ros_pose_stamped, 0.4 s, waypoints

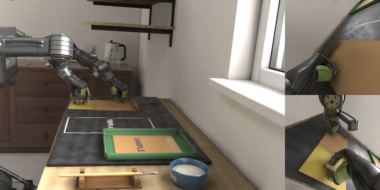R 413 2 31, 1 0 -100, 100 -9 1, 29, tips 15 25 124, 24 69 125, 7 69 125, -10 41 62, -22 40 56. L 624 57 7, 12 -8 -99, -86 49 -15, 0, tips 34 -66 102, 20 -42 63, 5 -40 64, -10 -38 59, -22 -37 55. Base. Camera 473 -1478 413, 17 96 -22, 99 -16 6
right_pose: {position: {x: 0.4133, y: 0.0021, z: 0.0307}, orientation: {x: 0.738, y: 0.675, z: 0.002, w: 0.003}}
right_gripper: {position: 0.0290}
right_thumb: {thumb_x: 0.0152, thumb_y: 0.0248, thumb_z: 0.1244}
right_index: {index_x: 0.0239, index_y: 0.0685, index_z: 0.1251}
right_middle: {middle_x: 0.0066, middle_y: 0.0689, middle_z: 0.1254}
right_ring: {ring_x: -0.0102, ring_y: 0.0413, ring_z: 0.0619}
right_little: {little_x: -0.0220, little_y: 0.0397, little_z: 0.0564}
left_pose: {position: {x: 0.6242, y: 0.0566, z: 0.0068}, orientation: {x: -0.501, y: 0.862, z: -0.065, w: 0.034}}
left_gripper: {position: 0.0000}
left_thumb: {thumb_x: 0.0343, thumb_y: -0.0657, thumb_z: 0.1015}
left_index: {index_x: 0.0202, index_y: -0.0416, index_z: 0.0634}
left_middle: {middle_x: 0.0053, middle_y: -0.0401, middle_z: 0.0636}
left_ring: {ring_x: -0.0098, ring_y: -0.0376, ring_z: 0.0587}
left_little: {little_x: -0.0220, little_y: -0.0374, little_z: 0.0548}
base: {forward: 0.0000, left: 0.0000, turn_left: 0.000}

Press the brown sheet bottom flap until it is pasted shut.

right_pose: {position: {x: 0.4134, y: 0.0019, z: 0.0340}, orientation: {x: 0.738, y: 0.675, z: 0.001, w: 0.002}}
right_gripper: {position: 0.0294}
right_thumb: {thumb_x: 0.0152, thumb_y: 0.0243, thumb_z: 0.1243}
right_index: {index_x: 0.0238, index_y: 0.0686, index_z: 0.1249}
right_middle: {middle_x: 0.0067, middle_y: 0.0696, middle_z: 0.1254}
right_ring: {ring_x: -0.0102, ring_y: 0.0412, ring_z: 0.0645}
right_little: {little_x: -0.0209, little_y: 0.0394, little_z: 0.0595}
left_pose: {position: {x: 0.6238, y: 0.0580, z: -0.0019}, orientation: {x: -0.502, y: 0.862, z: -0.060, w: 0.036}}
left_thumb: {thumb_x: 0.0333, thumb_y: -0.0632, thumb_z: 0.1044}
left_index: {index_x: 0.0203, index_y: -0.0414, index_z: 0.0634}
left_middle: {middle_x: 0.0053, middle_y: -0.0399, middle_z: 0.0636}
left_ring: {ring_x: -0.0098, ring_y: -0.0380, ring_z: 0.0586}
left_little: {little_x: -0.0215, little_y: -0.0369, little_z: 0.0549}
base: {forward: 0.0001, left: -0.0001, turn_left: -0.001}
